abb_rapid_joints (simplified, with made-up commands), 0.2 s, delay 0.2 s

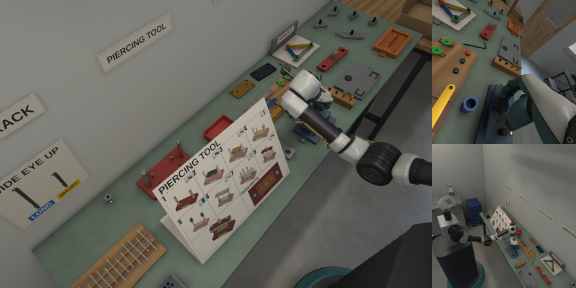R joints 52 7 57 -35 -112 91, 559 -401 76, 0 -1 -100, -32 -95 1, 29, tips 15 25 124, 24 69 126, 6 70 126, -10 40 66, -21 39 59. Torso joints 337. Base. Camera 397 401 917, 35 -46 -82, -82 -58 -2
MoveAbsJ [52.3,7.1,56.5,-34.5,-111.7,91.3], v10, fine, tool0;
g_MoveTo 29.4;
Set_thumb [15.1,24.9,124.2];
Set_index [24.1,68.9,125.7];
Set_middle [6.2,69.8,125.9];
Set_ring [-9.8,40.1,66.1];
Set_little [-21.5,39.0,59.5];
Set_torso [336.8];
Set_base [0.0,0.0,0.0];

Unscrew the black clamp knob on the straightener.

MoveAbsJ [39.2,10.7,81.8,-24.1,-99.7,53.9], v600, fine, tool0;
g_MoveTo 9.7;
Set_thumb [19.5,61.7,109.0];
Set_index [20.8,47.2,118.7];
Set_middle [5.1,49.9,117.3];
Set_ring [-9.8,40.1,63.1];
Set_little [-20.5,39.0,56.5];
Set_base [-0.1,0.0,0.0];
